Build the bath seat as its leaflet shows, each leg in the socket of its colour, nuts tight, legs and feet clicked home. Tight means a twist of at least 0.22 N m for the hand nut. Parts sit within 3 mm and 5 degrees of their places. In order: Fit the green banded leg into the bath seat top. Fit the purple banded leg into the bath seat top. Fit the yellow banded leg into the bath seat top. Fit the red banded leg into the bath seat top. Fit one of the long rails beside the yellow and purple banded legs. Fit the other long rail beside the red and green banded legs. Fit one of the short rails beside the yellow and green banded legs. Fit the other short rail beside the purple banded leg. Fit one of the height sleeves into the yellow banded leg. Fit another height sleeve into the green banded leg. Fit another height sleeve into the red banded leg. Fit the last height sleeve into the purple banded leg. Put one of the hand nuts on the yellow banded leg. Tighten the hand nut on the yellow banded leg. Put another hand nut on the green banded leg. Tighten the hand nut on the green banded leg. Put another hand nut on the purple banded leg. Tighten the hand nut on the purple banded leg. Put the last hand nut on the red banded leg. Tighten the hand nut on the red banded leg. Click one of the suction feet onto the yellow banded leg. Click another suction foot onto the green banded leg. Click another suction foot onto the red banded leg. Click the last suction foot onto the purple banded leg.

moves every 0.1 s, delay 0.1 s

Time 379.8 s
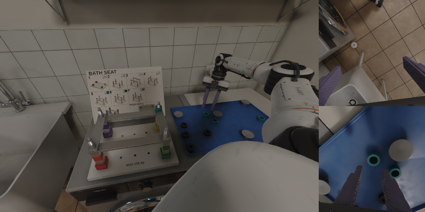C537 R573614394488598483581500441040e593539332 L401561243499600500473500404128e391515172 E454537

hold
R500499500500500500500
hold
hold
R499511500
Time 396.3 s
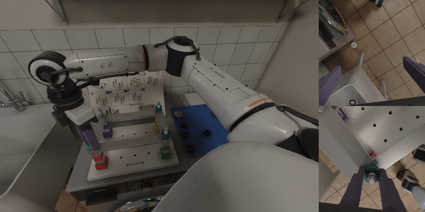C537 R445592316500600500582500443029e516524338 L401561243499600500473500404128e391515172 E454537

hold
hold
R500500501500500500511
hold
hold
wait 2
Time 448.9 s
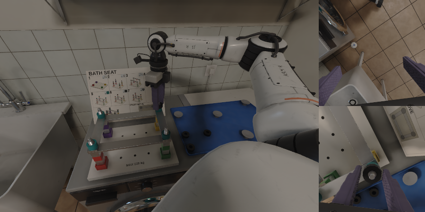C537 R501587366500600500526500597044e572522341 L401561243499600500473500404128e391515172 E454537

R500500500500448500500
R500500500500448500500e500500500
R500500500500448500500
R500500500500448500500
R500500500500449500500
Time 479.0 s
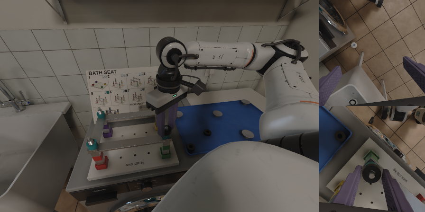C537 R508586327500600500449500414043e583525336 L401560243499600500473500404128e391515172 E454537

hold
hold
R500500500500500500487
hold
hold
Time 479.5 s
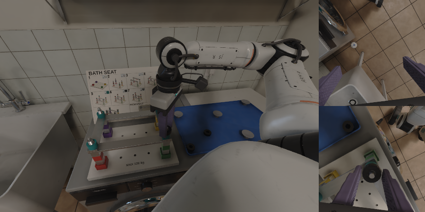C537 R508586327500600500455500411034e583525336 L401561243499600500473500404128e391515172 E454537

hold
R500500500500501500500
R500500500500516500500
R500500500500537500495
R500500500500549500500
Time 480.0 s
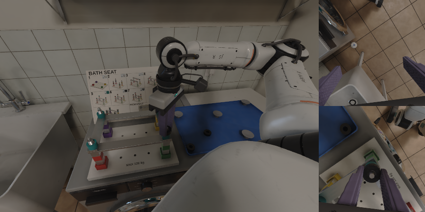C537 R508586327500600500433500426034e583525336 L401561243499600500473500404128e391515172 E454537

R500500499500551500500
R500500499500552500500e500496499
R500500499499552500500
R500500499499552500500
R500500499499552500500
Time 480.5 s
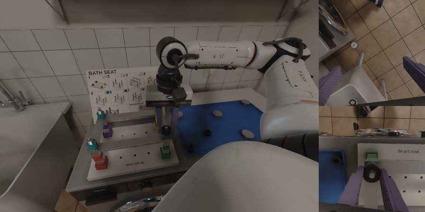C537 R508586327500600501401500515034e583524336 L401560243499600500473500404128e391515172 E454537

R499500499499552500500e500495499
R499500499499552500500
R499500499499552500500
R499500499499552500500
R499500499499552500500
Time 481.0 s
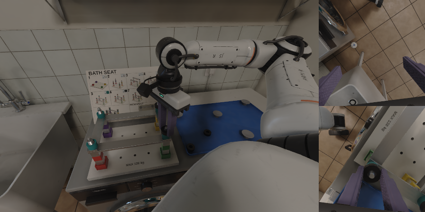C537 R508586327500600501457499590034e583523336 L401560243499600500473500404128e391515172 E454537

R499500500499552500500e501496499
R499500500499552501500
R499500500500552501500
R499500500500552500500
R499500500499552500500
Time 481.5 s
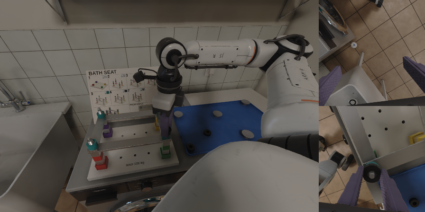C537 R508586327500600500552500586034e583522336 L401561243499600500473500404128e391515172 E454537

R499500500500552501500e501496498
R499500500500552501500
R499500500500552500500
R499500500500552500500
R499500500500552500500
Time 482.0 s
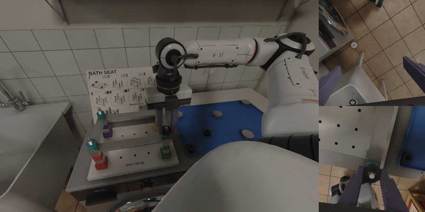C537 R508586327500600500600500504034e583521336 L401561243499600500473500404128e391515172 E454537

R499500500500552500500e501496499
R500500500500552500500
R500500500500552500500
R500500500500552500500
R500500500500552500500e501494498
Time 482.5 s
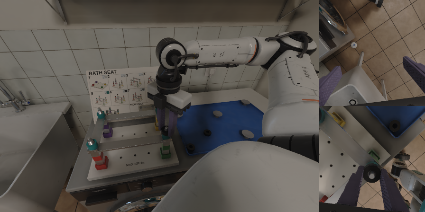C537 R508586327500600500551500414034e583521335 L401561243499600500473500404128e391515172 E454537

R500500500500537500500
R500500500500515500500
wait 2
R500500500500500500510
R500500500500500500509
hold
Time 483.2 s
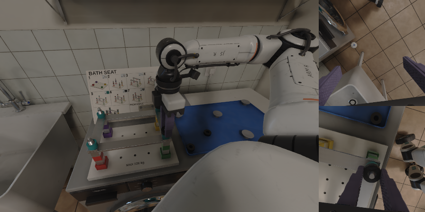C537 R508586327500600500530500404034e583519335 L401561243500600500473500404128e391515172 E454537

hold
hold
hold
R500500500500494500500
R500500500500474500500
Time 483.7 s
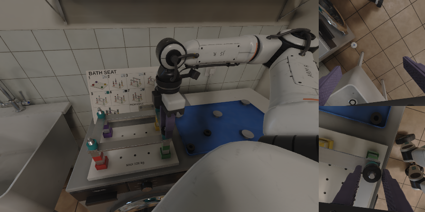C537 R508586327500600500533500406043e583519335 L401561243499600500473500404128e391515172 E454537

R500500500500456500500
R500500500500450500500
R500500500500449500500
R500500500500448500500
R500500500500448500500
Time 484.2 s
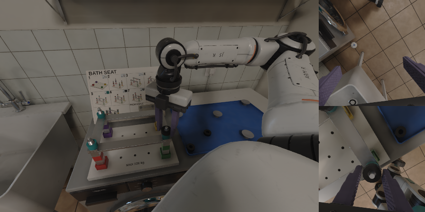C537 R508586327500600500597500478043e583522336 L401561243499600500473500404128e391515172 E454537

R500500500500448501500
R500500500500448501500e501500499
R500500500500448500500
R500500500501448500500
R500501500500449500500
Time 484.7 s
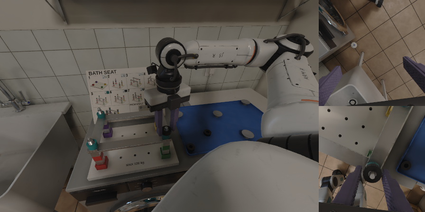C537 R508586327500600500579500561043e583523336 L401561243500600500473500404128e391515172 E454537

R500500500500449500500
R500500500500448501500e501500499
R500500500500448501500
R500500500500448500500
R500500500500448500500
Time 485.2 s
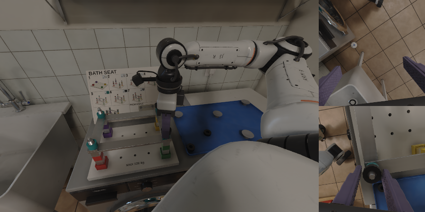C537 R508586327500600500493500600043e583524336 L401561243499600500473500404128e391515172 E454537

R500500500500448500500
R500500500500449500500e500499500
R500500500500449500500
R500500500500448500500
R501500500500448500500
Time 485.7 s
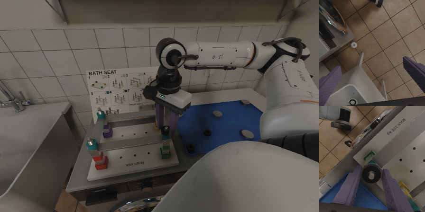C537 R508586327500600500409500541043e583525336 L401561243499600500473500404128e391515172 E454537

R500500500500448500500e500499500
R500500500500448500500
R500500500500448500500
R500500500500449500500
R500500500501449500500
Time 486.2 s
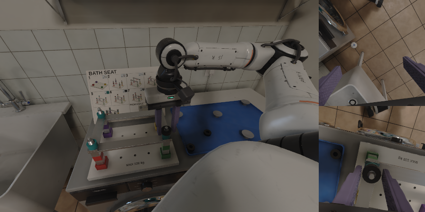C537 R508586327500600500410500456043e583526337 L401561243500600500473500404128e391515172 E454537

R500500500500448500500e501499500
R500500500500454500500
R500500500500474500500
R500500500
hold
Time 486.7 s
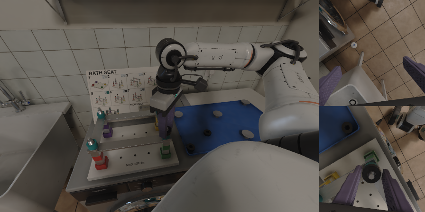C537 R508586327500600500454500411043e582526337 L401561243499600500473500404128e391515172 E454537

hold
R500500500500500501487
hold
hold
hold
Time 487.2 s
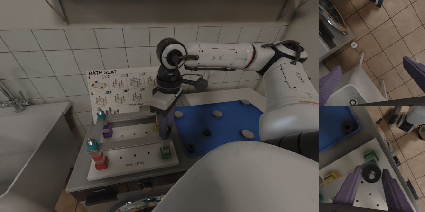C537 R508586327500600500453500412034e583526336 L401561243499600500473500404128e391515172 E454537

hold
hold
R500500500500507500495
R500500500500526500500
R500500500500544499500
R500500500500551499500e499496500
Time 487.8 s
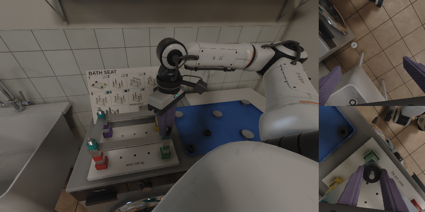C537 R508586327500600500425500434034e583526337 L401561243499600500473500404128e391515172 E454537

R500500500500552500500
R500500500500552500500
R500500500500552500500
R500500500500552500500e500496499
R500500500499552500500
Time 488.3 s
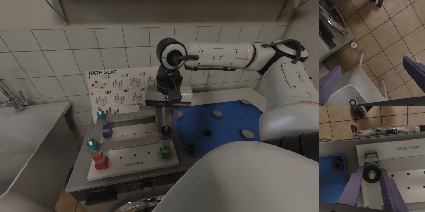C537 R508586327500600500403500526034e583525336 L401561243499600500473500404128e391515172 E454537

R500500500499552500500
R500500500500552500500
R500500500500552500500e500496499
R500500500499552500500
R500500500499552500500
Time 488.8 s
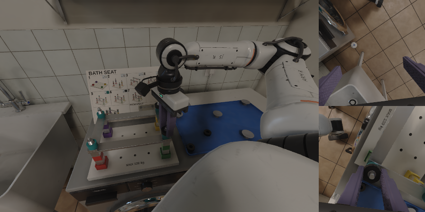C537 R508586327500600500468500595034e583524336 L401561243499600500473500404128e391515172 E454537

R500500499499552500500
R500500499499552500500
R500500500499552500500e500496499
R500500500499552500500
R499500500500552500500
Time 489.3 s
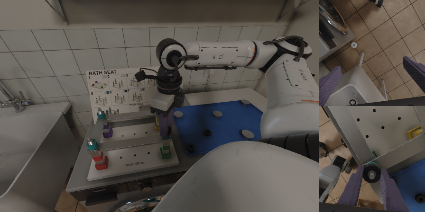C537 R508587327500600500561500579034e583523336 L401561243499600500473500404128e391515172 E454537

R499500500500552500500
R500500500499552500500e501499499
R500500500500552500500
R500500500500552500500
R500500500500552500500e501497499
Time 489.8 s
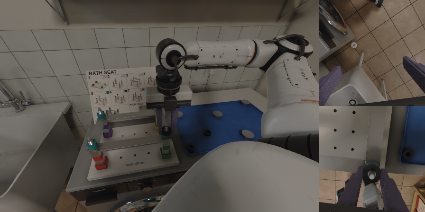C537 R508587327500600500600500493034e583523336 L401561243500600500473500404128e391515172 E454537

R500500500500552500500
R500500500500552500500
R500500500500547500500
R499500500500533500500e500495499
R500500500500519500500
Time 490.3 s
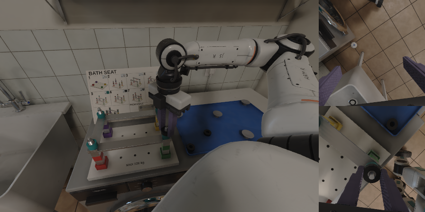C537 R508587327500600500560500420034e583521335 L401561243499600500473500404128e391515172 E454537

R500500500500513500500
R500500500500513500500
R500500500500513500500
R500500500500512500500
R499500499500512500500e498491498
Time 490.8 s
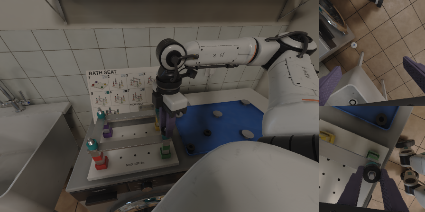C537 R508587327500600500538500408034e583521335 L401561243499600500473500404128e391515172 E454537

R499500499500511500500e500477493
R500500500500507500500
Re501492497
hold
hold
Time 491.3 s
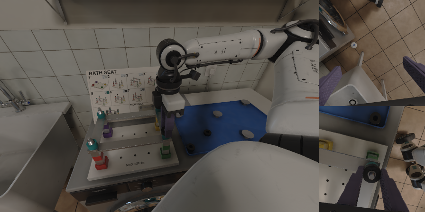C537 R508587327500600500528500404034e583514333 L401561243499600500473500404128e391515172 E454537

R499500500500500500510
hold
hold
hold
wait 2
R501500500500495500500
